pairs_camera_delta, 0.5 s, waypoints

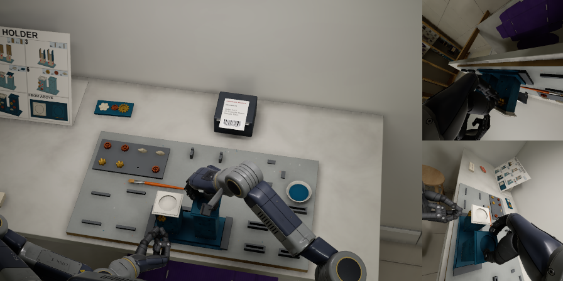R -20 156 1657, 1 57 82, -76 -53 38, 41, tips 15 20 124, 23 76 125, 7 75 125, -10 40 66, -21 39 59. L -141 240 1680, 22 -81 55, -72 -51 -47, 0, tips 15 -43 124, 24 -50 126, 6 -52 125, -10 -42 60, -21 -40 55. Base. Camera 1621, -2 -58 -81

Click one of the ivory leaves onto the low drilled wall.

R: position x=+6 y=+8 z=+5 rotation rx=-0.8 ry=+0.5 rz=-0.4 grip=+24 thumb thumb_x=-2 thumb_y=-20 thumb_z=-1 index index_x=+0 index_y=+0 index_z=+0 middle middle_x=+1 middle_y=+7 middle_z=+2 ring ring_x=+0 ring_y=+0 ring_z=+0 little little_x=+0 little_y=+0 little_z=+0 | L: position x=+1 y=-7 z=-9 rotation rx=-3.8 ry=+0.9 rz=-7.4 grip=+22 thumb thumb_x=+0 thumb_y=+16 thumb_z=+0 index index_x=+1 index_y=-18 index_z=+1 middle middle_x=+0 middle_y=-16 middle_z=+0 ring ring_x=+0 ring_y=+2 ring_z=+4 little little_x=+0 little_y=+0 little_z=+3 | base forward=+0 left=+0 turn_left=+0.0
